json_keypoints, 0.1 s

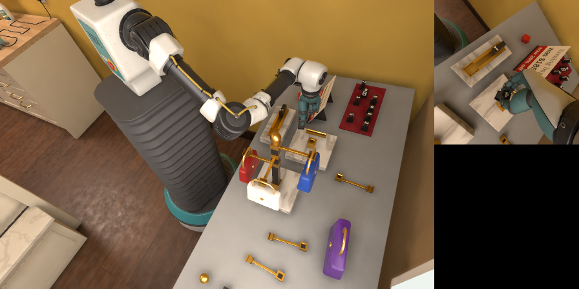R 322 -507 127, -43 -28 -86, 71 48 -52, 11, tips 15 33 124, 23 60 125, 6 60 125, -10 43 56, -22 42 51. Base. Camera -253 -881 930, 28 54 -79, 73 -65 -19
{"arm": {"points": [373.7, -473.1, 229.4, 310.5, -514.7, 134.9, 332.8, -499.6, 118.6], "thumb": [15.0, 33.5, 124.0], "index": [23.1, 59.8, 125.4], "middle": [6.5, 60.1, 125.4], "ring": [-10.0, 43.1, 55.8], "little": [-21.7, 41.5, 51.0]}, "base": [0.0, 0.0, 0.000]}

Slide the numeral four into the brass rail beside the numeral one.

{"arm": {"points": [363.1, -455.0, 228.1, 310.6, -498.7, 129.0, 323.0, -486.5, 119.1], "thumb": [16.5, 47.3, 119.4], "index": [21.9, 52.0, 122.7], "middle": [5.6, 53.7, 123.0], "ring": [-10.1, 43.4, 55.6], "little": [-21.0, 40.7, 51.6]}, "base": [0.1, -0.1, 0.000]}
